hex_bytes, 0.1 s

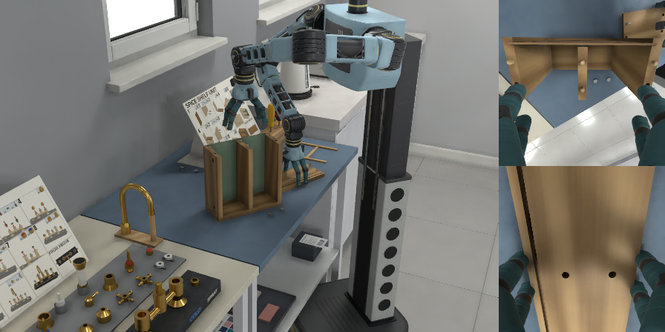R 164 1031 2064, 0 100 0, -61 0 79, 104, tips 19 -60 132, 19 60 131, -19 61 132, -19 -60 132. L -16 713 1841, 0 100 0, 88 0 47, 112, tips 19 64 131, 19 -65 132, -19 -65 131, -19 65 131. Base. Camera 1869, 0 43 90, 100 0 0

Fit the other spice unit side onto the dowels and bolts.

7FE8067E78008008003448008008008008008008008008008008008007FE7F87EC80080080000A800800800800800800800800800800800800800800800
